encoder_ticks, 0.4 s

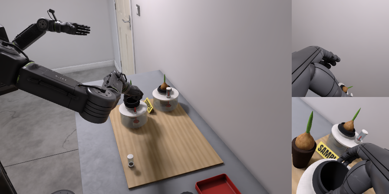R joints 53 46 -78 99 27 -55 82, 561 -162 126, 6 22 -97, 98 -17 2, 60, tips 12 2 105, 20 74 106, 5 74 105, -9 36 47, -18 35 43. L joints 11 49 2 119 79 -43 83, 528 218 418, 27 -96 -3, -93 -27 27, 81, tips 13 10 103, 18 -89 104, 3 -89 105, -11 -90 102, -24 -88 86. Torso joints 897. Base. Camera 22 -961 746, 52 67 -53, 77 -63 -4
2653,2566,1160,3179,2360,1418,2980,60,12,2,105,20,74,106,5,74,105,-9,36,47,-18,35,43,2174,2603,2072,3405,2947,1554,2992,81,13,10,103,18,-89,104,3,-89,105,-11,-90,102,-24,-88,86,897,0,0,2048

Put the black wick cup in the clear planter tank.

2643,2560,1157,3164,2347,1431,2985,62,12,0,105,20,75,106,5,75,105,-9,36,47,-18,35,43,2174,2602,2072,3404,2947,1555,2991,81,13,10,103,18,-89,104,3,-89,105,-11,-90,102,-24,-88,86,897,0,0,2048
